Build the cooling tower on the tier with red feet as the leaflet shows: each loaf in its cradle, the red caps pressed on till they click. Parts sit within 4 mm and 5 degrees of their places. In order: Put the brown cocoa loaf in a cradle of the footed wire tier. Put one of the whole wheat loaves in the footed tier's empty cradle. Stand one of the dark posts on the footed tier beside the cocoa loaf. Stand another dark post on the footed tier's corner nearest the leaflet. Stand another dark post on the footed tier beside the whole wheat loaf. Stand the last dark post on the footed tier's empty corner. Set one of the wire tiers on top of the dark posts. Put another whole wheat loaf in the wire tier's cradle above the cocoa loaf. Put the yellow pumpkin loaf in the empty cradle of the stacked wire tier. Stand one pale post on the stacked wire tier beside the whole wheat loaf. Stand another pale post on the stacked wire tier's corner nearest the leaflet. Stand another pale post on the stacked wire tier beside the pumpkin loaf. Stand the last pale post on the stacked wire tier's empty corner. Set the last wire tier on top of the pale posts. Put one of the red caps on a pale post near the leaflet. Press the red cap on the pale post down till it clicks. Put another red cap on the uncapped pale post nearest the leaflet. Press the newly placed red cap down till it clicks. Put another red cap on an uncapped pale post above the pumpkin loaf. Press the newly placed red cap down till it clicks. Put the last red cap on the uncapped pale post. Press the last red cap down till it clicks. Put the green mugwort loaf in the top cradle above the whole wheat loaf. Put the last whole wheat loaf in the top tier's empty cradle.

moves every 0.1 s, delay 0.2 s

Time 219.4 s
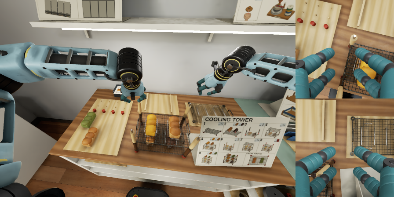C544 R574583355504592540600499491027t518479631i519522631m481521631r481479631e611530267 L483577341494591541600503508030t519523631i519477631m481477631r481523631e413524297 E506544

R470501506497501501500 L500493555494515497500
R471502506497501500500 L500507547496511498500
R474502505497501500500 L500521538499507499500
R478501503498501500500 L501529523
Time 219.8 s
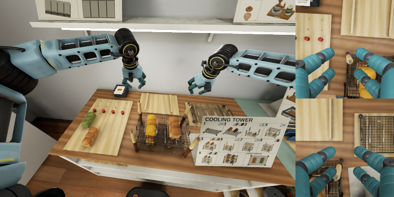C544 R563584358504593536599500490027t518479631i519522631m481521631r481479631e604528274 L484574361503594534600500491030t519523631i519477631m481477631r481523631e417528301 E506544

R483500502499501500500 L501528511501501500500
R490500500 L501520502
R495499499
R498499498500500501500
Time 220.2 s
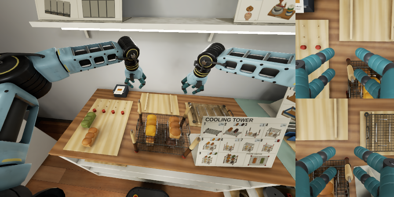C544 R557584359505594534599499488027t518479631i519522631m481521631r481479631e599527278 L484583367504594533599500489030t519523631i519477631m481477631r481523631e420533303 E506544

hold
R500500499
hold
hold
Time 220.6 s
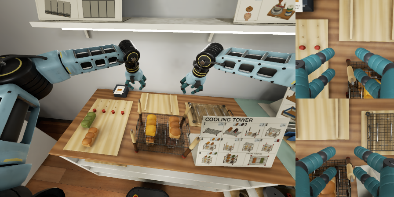C544 R556584359504594534599500488027t518479631i519522631m481521631r481479631e599527278 L484584367504594534599500489030t519523631i519477631m481477631r481523631e420533303 E506544

L500499498
hold
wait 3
B500494500
B501483500
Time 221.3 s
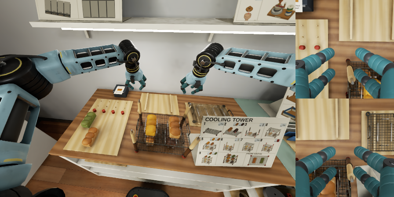C544 R557584359504594534599500488027t518479631i519522631m481521631r481479631e599527278 L484584367504594534599500489030t519523631i519477631m481477631r481523631e420533303 E506544

L503499498 B501470500
B501459500
B501451499
B502445499
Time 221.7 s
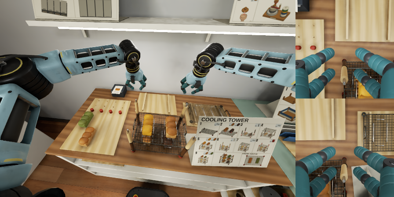C544 R558584359505594534599499488027t518479631i519522631m481521631r481479631e602527277 L485584367504594534599500489030t519523631i519477631m481477631r481523631e423533303 E506544

B502442499
B502442500
B502445500
B502451500
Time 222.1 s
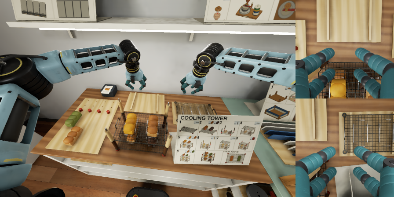C544 R556585359504594534599500488027t518479631i519522631m481521631r481479631e599527278 L484584367504594534599500489030t519523631i519477631m481477631r481523631e419533303 E506544

B501459499
B500469499
B500481500
hold
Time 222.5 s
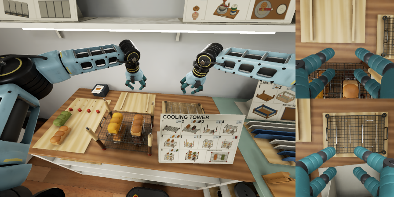C544 R556585359504594534599500488027t518479631i519522631m481521631r481479631e597527278 L484584367503594534599501489030t519523631i519477631m481477631r481523631e418533303 E506544

L494500499500500499500
B500500500
B500498500
B500496500
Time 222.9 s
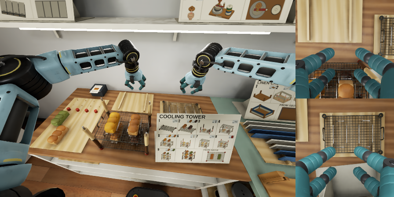C544 R556584359504594534599500488027t518479631i519522631m481521631r481479631e600527278 L484584367504594534599500489030t519523631i519477631m481477631r481523631e420533303 E506544

B501495500
B501495500
B500494500
B500493500
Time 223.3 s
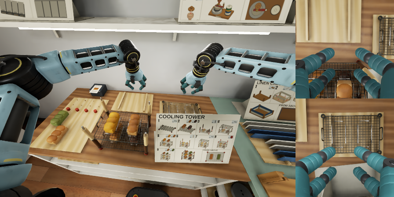C544 R556585359504594534599500488027t518479631i519522631m481521631r481479631e598527278 L484584367504594534599500489030t519523631i519477631m481477631r481523631e419533303 E506544

B500492500
B500492500
L501499499 B500491500
B500491499
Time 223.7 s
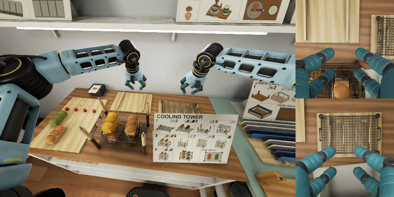C544 R557584359504594534599500488027t518479631i519522631m481521631r481479631e599527278 L484584367504594534599500489030t519523631i519477631m481477631r481523631e420533303 E506544

B500490499
B501490500
B501490501
B500489500
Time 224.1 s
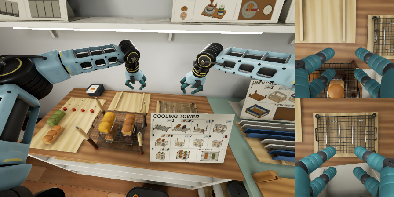C544 R557584359504594534599500488027t518479631i519522631m481521631r481479631e599527278 L484584367504594534599500489030t519523631i519477631m481477631r481523631e420533303 E506544

B500489500
B500489500
B501489500
B501489500
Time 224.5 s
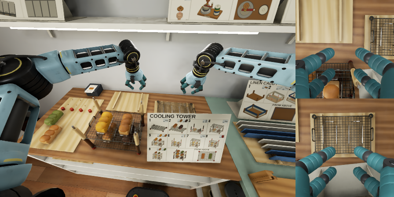C544 R556584359504594534599500488027t518479631i519522631m481521631r481479631e599527278 L484584367504594534599500489030t519523631i519477631m481477631r481523631e420533303 E506544

B500490500
B500490499
B500490499
B500490500
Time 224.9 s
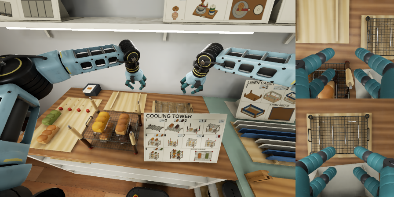C544 R556585359504594534599500488027t518479631i519522631m481521631r481479631e599527278 L484584367504594534599500489030t519523631i519477631m481477631r481523631e420533303 E506544

B500491500
B501491500
B501492500
B500493500
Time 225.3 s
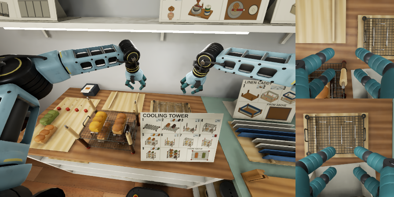C544 R556584359504594534599500488027t518479631i519522631m481521631r481479631e599527278 L484584367504594534599500489030t519523631i519477631m481477631r481523631e420533303 E506544

B500494500
B500494500
B500495500
B500496500
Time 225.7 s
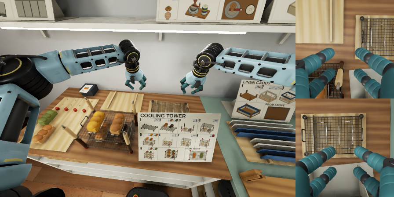C544 R556584359504594534599500488027t518479631i519522631m481521631r481479631e599527278 L484584367504594534599500489030t519523631i519477631m481477631r481523631e420533303 E506544

hold
B500498500
hold
hold
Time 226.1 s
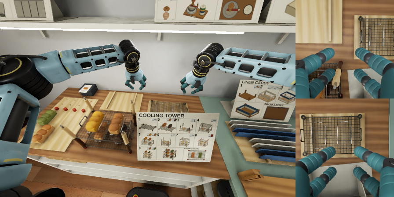C544 R556585359504594534599500488027t518479631i519522631m481521631r481479631e599527278 L484584367504594534599500489030t519523631i519477631m481477631r481523631e420533303 E506544

hold
hold
hold
hold
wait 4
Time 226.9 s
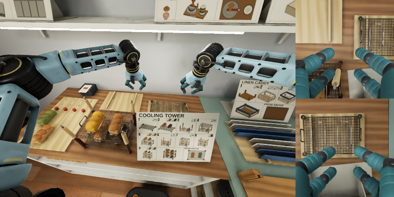C544 R556584359504594534599500488027t518479631i519522631m481521631r481479631e599527278 L484584367504594534599500489030t519523631i519477631m481477631r481523631e420533303 E506544

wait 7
R501500499 L501501499t500498500i500501500m500501500
R508506502499500500500 L508506502499500500500t500497499i500504499m500504499r500497499
R517514506497500500500 L517514505t500494498i500509498m500509498r500491498
R528523510495500501500 L528523510498500500500t500498500i500502500m500502500r500498500
R535531513494500501500 L535530513497500501500t500502501i500498501m500498501r500501501
R537536514494500501500 L537536514497500501500
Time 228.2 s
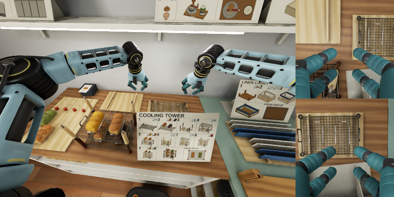C544 R561589361504595531599500488027t518479631i519522631m481521631r481479631e600530279 L489588369504595532599500489020t519519630i519482630m481482630r481518630e426535306 E506544

R535540513494500501500 L536540513497500500500
R529544510495500500500 L529544510498500500500
R522547508 L522548508r500501500
R513551505 L514551505
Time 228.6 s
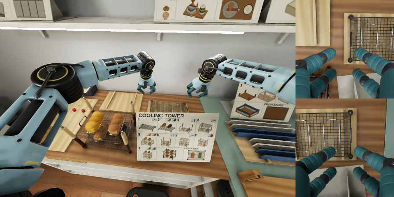C544 R573602366502597523599501488027t518479631i519522631m481521631r481479631e599538281 L501602374503596527599500489026t519522631i519479631m481479631r481521631e440543309 E506544

R506553503500500500500 L507553504
R502551502 L502551502
R500546501 L500548501
R498537500 L499539500
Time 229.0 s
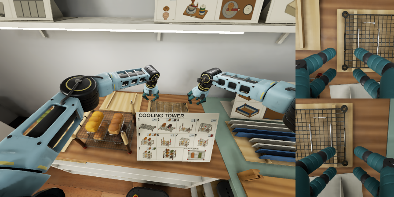C544 R577621368502598522599500488027t518479631i519522631m481521631r481479631e598547284 L505620376503596527599500489027t519522631i519479631m481479631r481521631e448553309 E506544

R498529499 L498530499
R498519499 L498519499
R499511498 L499511498
L499505498
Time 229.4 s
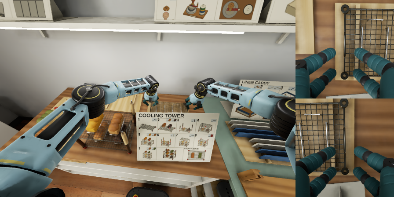C544 R577632368502598522599500488027t518479631i519522631m481521631r481479631e596553286 L505632376503596527599500489027t519522631i519479631m481479631r481521631e451559308 E506544

R499501498 L499502499500500500500
hold
hold
hold
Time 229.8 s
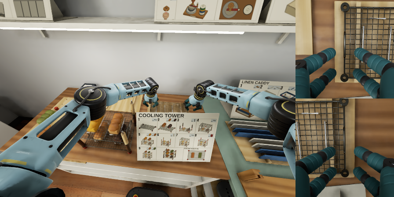C544 R577634368502597522599500488027t518479631i519522631m481521631r481479631e596553286 L505633377503596527599500489027t519522631i519479631m481479631r481521631e452560308 E506544

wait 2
L498498498
R498498498e496497503 L497498497
hold
L498499498
hold
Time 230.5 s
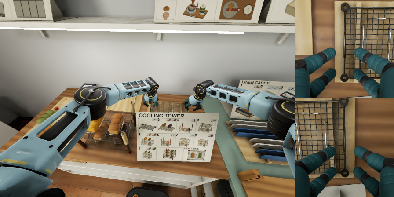C544 R577634368502598522599501489027t518479631i519522631m481521631r481479631e595553286 L505633376503596527599500489027t519522631i519479631m481479631r481521631e451560308 E506544

R499499499
hold
R499505499 L499505498
R499514499 L499514498
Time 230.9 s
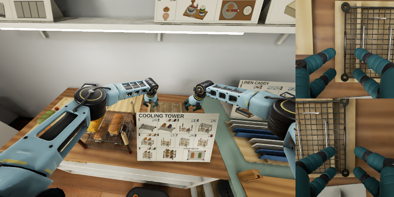C544 R577634368502598522599500489027t518479631i519522631m481521631r481479631e595553286 L505634376503596527599500489027t519522631i519479631m481479631r481521631e451560308 E506544

R500524499 L498525498
R500531499500499499500 L499532499
R500533499 L499533498
R499532499 L499531498
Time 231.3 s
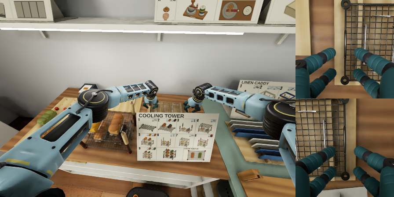C544 R577641368502598522599500489027t518479631i519522631m481521631r481479631e593557288 L505641376503596527599500489027t519522631i519479631m481479631r481521631e454565307 E506544

R499526499 L499525498
R499519498 L499519498
R499511498501500500500 L498512497
hold
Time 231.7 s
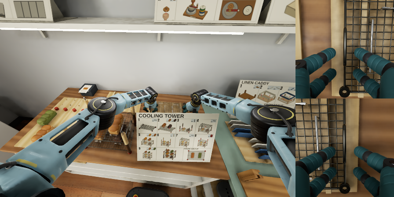C544 R577651368502598522599500489027t518479631i519522631m481521631r481479631e590563289 L505651376503596527599500489027t519522631i519479631m481479631r481521631e459571304 E506544

L498501498
hold
hold
hold
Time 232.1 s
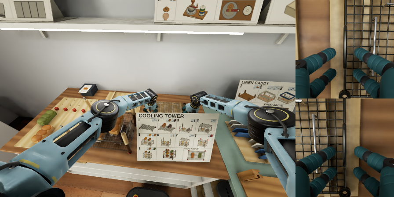C544 R577653369502597522599500489027t518479631i519522631m481521631r481479631e589564289 L505653377503596527599500489027t519522631i519479631m481479631r481521631e460572304 E506544

Rt500505500i500495500m500495500r500505500 Lt500495500i500505500m500505500r500495500
hold
Rt500505500i500495500r500505500 Lt500494500i500505500m500505500
Rt500505500i500495500m500495500r500506500 Lt500494500i500505500m500505500r500495500
Rt500505500i500495500m500495500r500505500 Lt500494500i500505500m500505500
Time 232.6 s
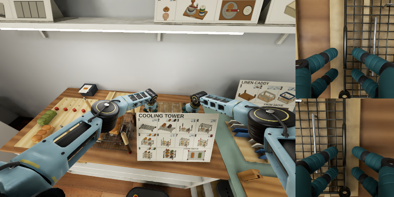C544 R577653369502597522599500489017t518484631i519517631m481517631r481483631e590564289 L505653377503596527599500489017t519517631i519483631m481483631r481517631e460572304 E506544

Rt500505500i500495500m500495500r500505500 Lt500494500i500505500m500505500r500495500
Rt500505500i500495500m500495500r500506500 Lt499494500i500505500m500505500r500495500
Rt500505500i500495500m500495500r500505500 Lt499494500i500505500m500505500r500495500
Rt500505500i500495500m500495500r500506500 Lt500495500i500505500m500505500r500495500
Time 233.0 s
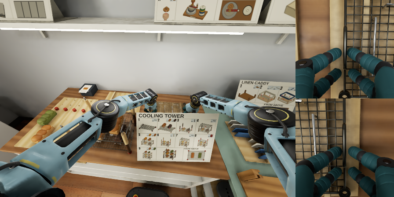C544 R577653369502597522599500489006t518490631i519512631m481512631r481489631e590564289 L505653377503596527599500489004t519509631i519489631m481489631r481512631e460572304 E506544

Rt500504500i500495500m500495500r500505500 Lt500499500i500505500m500505500r500495500
R499496499i500495500m500495500 L498496498i500504500m500505500r500495500
R499491498t500503498i500495498m500496498r500505498 L498491497t500496498i500504498m500503498r500497498
R499480498r500505497 L498479497t500492497i500508496m500508496r500493496
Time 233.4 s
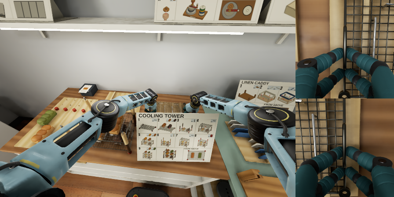C544 R577653369502597522599500489000t518494632i519507632m481507632r481494632e589564289 L505653376503596527599500489000t518507632i519493632m481493632r481507631e460572304 E506544

R499466496t500507496i500491495m500491495r500510494 L498465496r500493496
R499454495501500500500t500510495i500487492m500485492r500515491 L498454494499500500500t500492496i500509495m500509495r500491496
R498449493 L498449492498500500500t500492496i500511494m500510494r500490495
R498447492500500500500t500508496i500489494 L497447491497500500500t500492496i500511494m500512494r500489494
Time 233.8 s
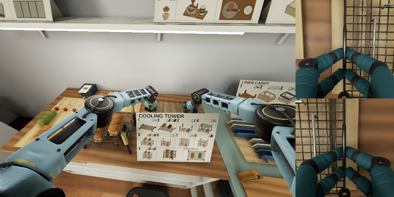C544 R577643368502597523599500489000t518496630i519503629m481507630r481495630e594558287 L505643376503596527599500489000t518504631i519495630m481494630r481506630e454566306 E506544

R498447491499500500500 L498447491496500500500t500494497i500510495m500513493r500487493
R499448490498500500500 L498448490496500500500t500493496m500514493r500487493
R498448489 L498448490496500500500i500511494
R498448489497500500500e504476493 L498448489496500500500
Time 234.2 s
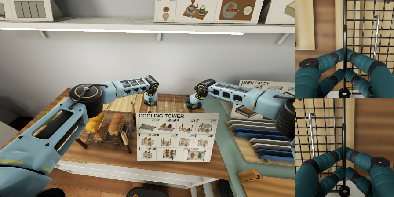C544 R577626366502597523599500490000t518498629i519502628m481506630r481495630e599548283 L505625373503597524599500489000t518502630i519497629m481495630r481506630e448556309 E506544

R498448489e503477493 L497448488496500500500
R498448489497500500500r500514493e501479494 L497448488
R498448489497500500500e500479494 L497449488497500501500
R498448488497500500500 L498449488497500501500
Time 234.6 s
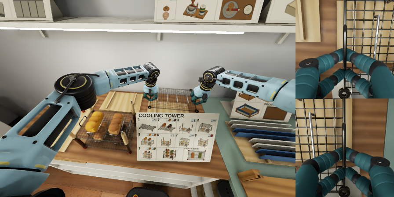C544 R577608362502598520599500490000t518497629i519501628m481506630r481496630e602539280 L504607370503598520599500489000t518502630i519497629m481495630r481506630e444546309 E506544

R497448488497500501500 L498449488497500500500
R495450485497500501500 L495450485497500500500
R491453480497500500500 L491453480497500500500
R486461473497500500500 L485460473497500500500e482478495
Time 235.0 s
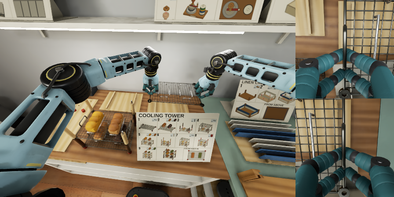C544 R576590358502598517599500490000t518497630i519502629m481506630r481495630e603532277 L504590366502598517599500489000t518502630i519497629m481495630r481506630e442539308 E506544

R480471466 L479471466e470480493
R475483461 L475483461e463486492
R472493458 L472494458
R471500459 L471500459
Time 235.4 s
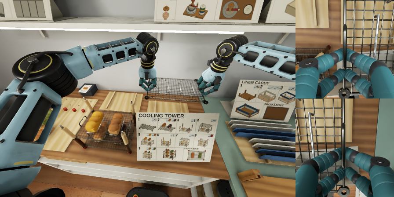C544 R570580348502599515599500490000t518497630i519501628m481506630r481495630e605528272 L498579356502599516599499489000t518502630i519497629m481495630r481506630e432531305 E506544

R473503462 L473503461
R477504467e504495492 L477504467
R481503472 L481504473
R487502480 L487502480
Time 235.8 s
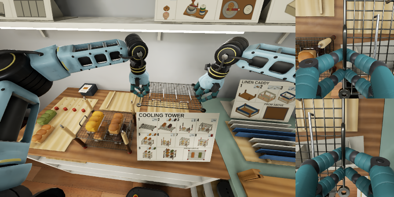C544 R562580335502599515599500490000t518497630i519501628m481506630r481495630e609526267 L489580343502599516599499489000t518502630i519497629m481495630r481506630e419531302 E506544

hold
R497500495 L497500495
hold
hold
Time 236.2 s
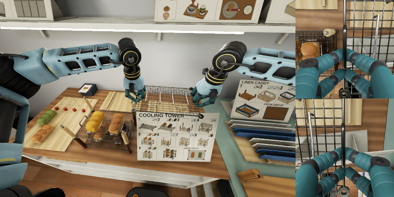C544 R558581331502599515599500490000t518497630i519501628m481506630r481495630e610526266 L486581339502599515599499489000t518502630i519497629m481495630r481506630e414531300 E506544

hold
hold
hold
B500505500
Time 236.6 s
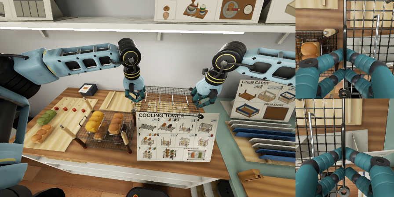C544 R558581331501599514599500490000t518497630i519501628m481506630r481495630e609526266 L486581338502599515599500489000t518502630i519497629m481495630r481506630e414531300 E506544

B499514500
B499525500
B499535501
B498544501
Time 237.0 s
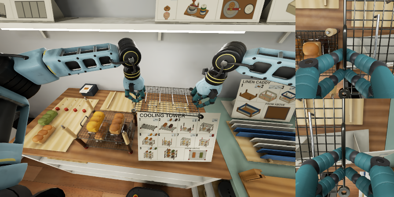C544 R557581331501599514599501490000t518498629i519501628m481506630r481496630e607526266 L485581338501599515599500489000t518502630i519497629m481495630r481506630e412531300 E506544

L495499499 B498551501
B498557500
B498561501
B497563501
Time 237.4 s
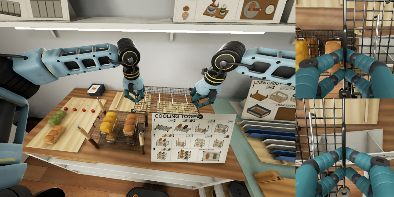C544 R558581331502599514599500490000t518496630i519502629m481506630r481495630e609526266 L486581338502599515599499489000t518502630i519497629m481495630r481506630e414531300 E506544

B497564501
B497564501
B498561501
B498556500
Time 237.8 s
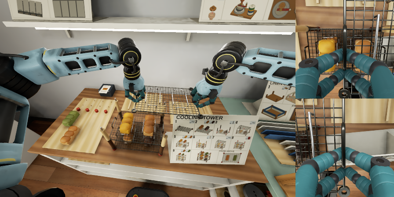C544 R558581331501599514599500490000t518496630i519502629m481506630r481495630e609526266 L486581338502599515599500489000t518502630i519497629m481495630r481506630e414531300 E506544

B498550500
B498543501
B499534501
B499525500
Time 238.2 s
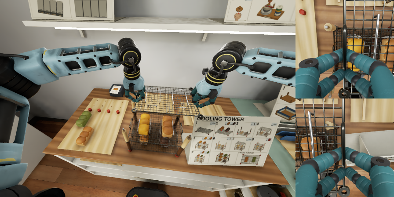C544 R559581331502599514599500490000t518497630i519501628m481506630r481495630e611526266 L486581338502599514599499489000t518502629i519497629m481495630r481506630e416531300 E506544

B499514500
hold
hold
hold
